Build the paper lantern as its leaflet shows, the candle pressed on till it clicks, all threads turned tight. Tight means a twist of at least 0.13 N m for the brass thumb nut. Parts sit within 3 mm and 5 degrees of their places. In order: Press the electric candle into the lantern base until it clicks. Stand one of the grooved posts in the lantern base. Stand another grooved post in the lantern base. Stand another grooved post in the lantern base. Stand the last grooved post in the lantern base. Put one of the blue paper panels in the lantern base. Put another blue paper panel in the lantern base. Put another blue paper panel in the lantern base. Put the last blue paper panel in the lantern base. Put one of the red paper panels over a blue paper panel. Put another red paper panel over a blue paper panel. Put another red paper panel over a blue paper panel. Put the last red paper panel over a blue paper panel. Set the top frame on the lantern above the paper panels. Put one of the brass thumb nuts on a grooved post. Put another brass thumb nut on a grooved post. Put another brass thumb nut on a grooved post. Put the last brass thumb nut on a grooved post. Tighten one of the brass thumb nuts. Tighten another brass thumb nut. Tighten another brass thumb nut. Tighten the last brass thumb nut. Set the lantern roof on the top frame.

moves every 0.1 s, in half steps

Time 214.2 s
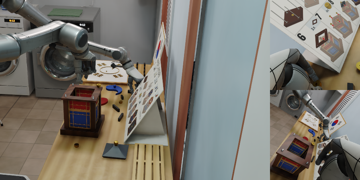C524 R456631568500600500525500597026t515521622i517580623m507547580r489543571e392576479 L510700690500600500417500556003t516464634i517437635m507452578r489456569e406629713

L498430500t505460480i508536480m500500497r500500497
L498408500t505461481m500500497r500500497
L500396500t505461481m500500497r500500497
L500394498500502502500t505461480m500500497r500499497
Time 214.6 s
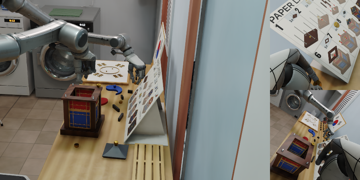C524 R456631568500600500526500597026t515521622i517580623m507547580r489543571e392576479 L510679690501600500417500556003t516464634i517437635m507452574r489456565e404626721

L498394498t505461480m500500497r500499497
L494394496t505461480m500500497r500499497
L481398485498506500500t505461480m500500497r500499497
L467408472498514502500t505461480m500500497
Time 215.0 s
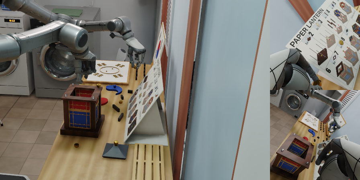C524 R456631568500600500525500597026t515521622i517580623m507547580r489543571e392576479 L507657688501600500419500559003t516463634i517437635m507452570r489455561e405619728

L448436454500522502500t505461480m500499497r500499499
L431460439500528502500t505461480r500499499
L420484430498532502500t505461480
L418496428498534502500t505461480
